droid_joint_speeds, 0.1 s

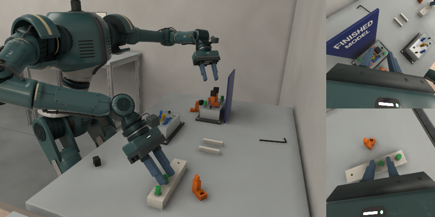R joints 73 54 -91 96 -138 51 61, 599 -289 45, 65 -2 -76, -2 -100 0, 32. L joints 68 72 -65 109 -87 57 -13, 507 267 173, 45 -46 -76, -72 -70 -1, 40. Torso joints 410. Base. Camera 869 -778 438, -46 81 -35, 87 50 1

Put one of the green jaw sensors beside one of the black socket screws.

[0.00, -0.01, 0.00, -0.01, 0.00, 0.00, 0.00, 0.99, 0.00, 0.00, 0.00, -0.01, 0.00, 0.00, -0.01, 0.64, 0.000, 0.000, 0.000, 0.00]
